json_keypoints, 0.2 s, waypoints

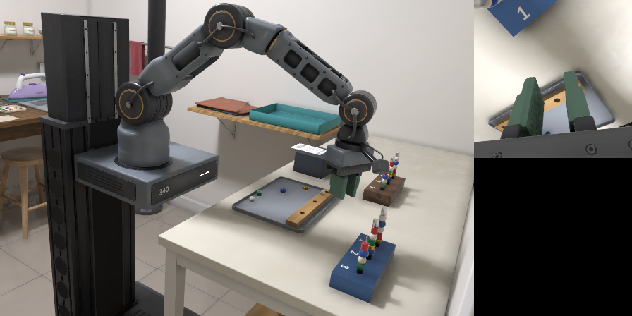R 598 83 140, 0 0 -100, -43 -90 0, 25. Base. Camera 829 -760 477, -50 81 -32, 84 54 8
{"arm": {"points": [598.4, 82.9, 259.5, 607.4, 103.3, 139.5, 588.2, 62.7, 139.6]}, "base": [0.0, 0.0, 0.000]}

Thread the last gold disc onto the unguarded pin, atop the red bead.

{"arm": {"points": [565.4, 127.2, 249.5, 577.5, 145.8, 129.4, 552.2, 108.8, 129.5]}}
